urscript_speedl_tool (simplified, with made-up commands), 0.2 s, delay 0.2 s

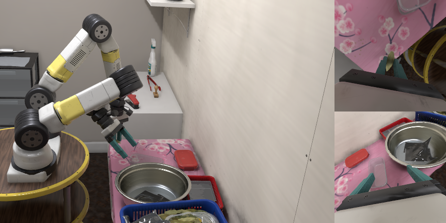R -109 923 1695, 68 71 -19, -27 0 -96, 110. L -189 988 1911, 0 100 0, -73 0 -69, 23. Camera 1063, 3 39 92, 100 -7 0

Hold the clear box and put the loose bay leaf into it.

right: speedl(in_tool([0.000, 0.000, 0.000, 0.00, 0.00, 0.00]), a=5)
right: rq_move(0)
left: speedl(in_tool([0.090, -0.018, -0.071, -0.01, 0.02, -0.70]), a=5)
left: rq_move(205)
